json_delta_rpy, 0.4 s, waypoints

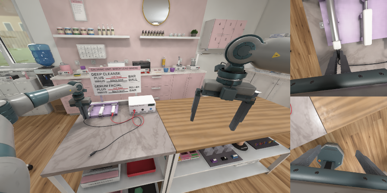R 512 -101 279, 0 0 -100, 0 -100 0, 128. L 527 694 47, 1 1 -100, 52 -85 0, 11. Base. Camera 139 36 548, 82 33 -46, 37 -93 0

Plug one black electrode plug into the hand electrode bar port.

{"right": {"position": {"x": 0.3, "y": 0.3, "z": -0.2}}, "left": {"position": {"x": 12.2, "y": 6.9, "z": 0.6}, "rotation": {"roll": 0.3, "pitch": -0.6, "yaw": 0.0}, "grip": 0.04}}
